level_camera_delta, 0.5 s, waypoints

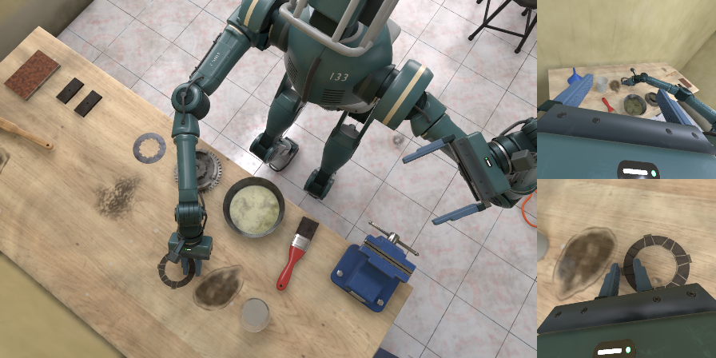R -216 1115 44, -8 76 -64, -99 0 12, 25. L 281 661 169, -89 29 -34, -37 -6 93, 110. Camera 1130, 0 96 27, 100 0 0

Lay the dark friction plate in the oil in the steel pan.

R500490500501501500476 L499500500
